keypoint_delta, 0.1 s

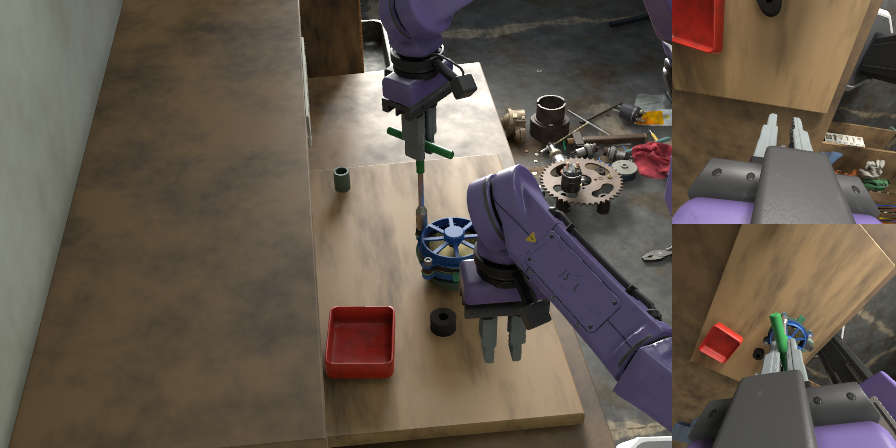R 60 767 1134, 0 100 -1, 67 0 75, 11. L 135 850 824, 0 100 0, 100 0 4, 21. Base. Camera 982, -5 62 78, 100 7 0

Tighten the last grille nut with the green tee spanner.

R500499500502500516498500484 L500500500 B500500500
